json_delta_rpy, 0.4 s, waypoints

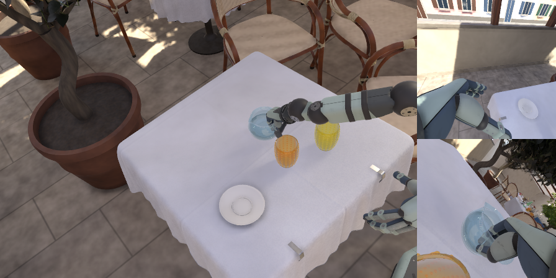R 706 -391 72, 3 -5 -100, 65 -76 5, 0, tips 12 31 104, 18 44 104, 3 43 105, -10 53 102. L 505 96 438, 46 -58 -67, -58 -77 27, 81, tips 13 10 103, 18 -89 104, 3 -89 105, -11 -90 102. Camera 695 454 1060, 19 -62 -76, -98 -10 -16

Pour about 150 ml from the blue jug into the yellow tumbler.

{"right": {"position": {"x": 0.6, "y": 0.3, "z": 23.9}, "rotation": {"roll": -0.3, "pitch": -0.2, "yaw": 0.0}, "thumb": {"thumb_x": 3.0, "thumb_y": 17.8, "thumb_z": -7.0}, "index": {"index_x": -1.4, "index_y": -8.7, "index_z": -2.9}, "middle": {"middle_x": 1.0, "middle_y": -4.1, "middle_z": -2.1}, "ring": {"ring_x": 0.0, "ring_y": -2.0, "ring_z": 0.0}}, "left": {"position": {"x": -0.3, "y": 0.3, "z": 0.1}, "rotation": {"roll": 0.0, "pitch": -0.1, "yaw": 0.0}}}
